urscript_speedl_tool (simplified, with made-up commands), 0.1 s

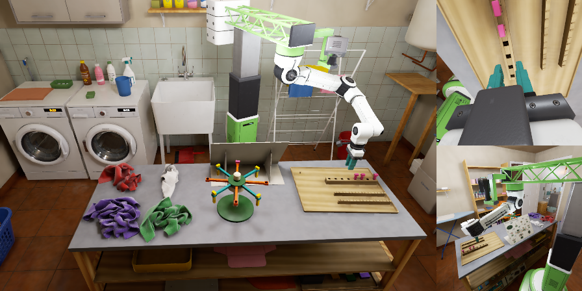R 722 939 1201, -1 100 0, -2 0 -100, 26. Base. Camera 1074, 0 56 83, 100 0 0

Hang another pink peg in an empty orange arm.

speedl(in_tool([0.172, -0.016, 0.078, 0.00, 0.00, 0.00]), a=5)
rq_move(185)
set_base([0.000, 0.000, 0.00])
